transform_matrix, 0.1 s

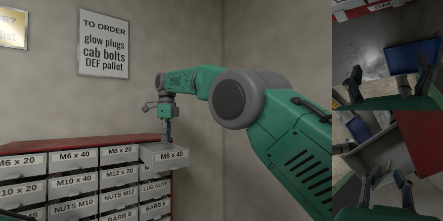R 618 -286 1466, 1 1 -100, 75 -66 1, 32. L 543 62 1051, 0 0 -100, 0 -100 0, 116. Base. Head -26 -1. Camera 126 -41 1567, 89 -45 2, -45 -89 0
right matrix: 0.663 0.749 0.015 0.618 0.749 -0.663 0.006 -0.286 0.014 0.007 -1.000 1.466; gripper: 0.032
left matrix: 1.000 0.000 -0.002 0.543 0.000 -1.000 0.002 0.062 -0.002 -0.002 -1.000 1.051; gripper: 0.116
base: 0.000 0.000 0.000
head: -0.462 -0.022

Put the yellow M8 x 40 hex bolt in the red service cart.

right matrix: 0.574 0.819 0.001 0.620 0.819 -0.574 0.003 -0.288 0.003 -0.001 -1.000 1.458
